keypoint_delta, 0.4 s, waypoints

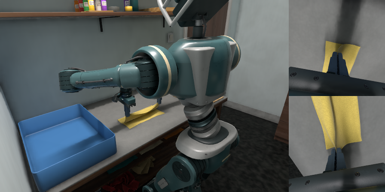R 79 494 1039, -2 100 4, -61 -5 79, 2. L -116 493 883, -3 100 6, -62 -7 78, 2. Base. Camera 570, -1 40 92, 100 4 0

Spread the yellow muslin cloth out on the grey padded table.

R513518483495500508500499501 L512519486501499496495499503 B500500500
